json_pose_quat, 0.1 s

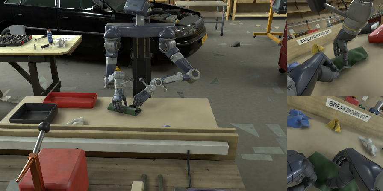R 490 -85 842, 8 28 -96, 96 -27 0, 56, tips 14 1 124, 22 72 126, 4 72 126, -13 70 122, -27 76 110. L 447 -23 839, 13 -47 -87, -85 40 -34, 0, tips 14 -40 125, 17 -52 126, 6 -45 63, -10 -43 56, -22 -42 51. Base. Camera 2180 155 1744, -90 -6 -43, -6 100 -1
{"right": {"position": [0.490, -0.085, 0.842], "rotation": [0.089, -0.787, -0.599, -0.119], "gripper": 0.056, "thumb": [0.014, 0.001, 0.124], "index": [0.022, 0.072, 0.126], "middle": [0.004, 0.072, 0.126], "ring": [-0.013, 0.070, 0.122], "little": [-0.027, 0.076, 0.110]}, "left": {"position": [0.447, -0.023, 0.839], "rotation": [0.067, 0.489, -0.835, 0.245], "gripper": 0.000, "thumb": [0.014, -0.040, 0.125], "index": [0.017, -0.052, 0.126], "middle": [0.006, -0.045, 0.063], "ring": [-0.010, -0.043, 0.056], "little": [-0.022, -0.042, 0.051]}, "base": [0.000, 0.000, 0.000]}

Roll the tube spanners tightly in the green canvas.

{"right": {"position": [0.490, -0.085, 0.841], "gripper": 0.041, "thumb": [0.014, 0.007, 0.124], "index": [0.021, 0.069, 0.125], "middle": [0.004, 0.068, 0.125], "ring": [-0.013, 0.069, 0.122], "little": [-0.028, 0.076, 0.110]}, "left": {"position": [0.444, -0.022, 0.839], "thumb": [0.020, -0.076, 0.105], "index": [0.024, -0.016, 0.105], "little": [-0.022, -0.041, 0.051]}}
